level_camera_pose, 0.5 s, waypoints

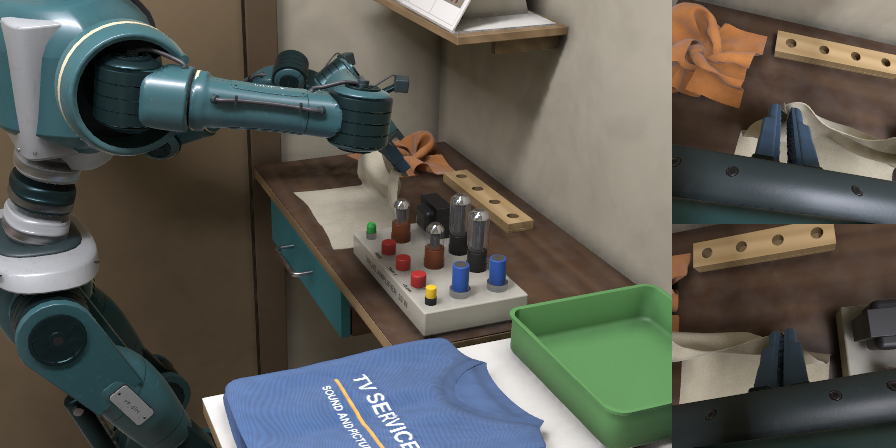R 108 643 1687, 53 81 27, 44 1 -90, 3. L 60 644 1841, 70 68 23, 29 2 -96, 8. Base. Camera 1567, 0 41 91, 100 1 0
R527661672553581527544501410003 L515661710570568523529502404008 B500500500

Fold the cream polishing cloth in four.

R527661672552581526544501410004
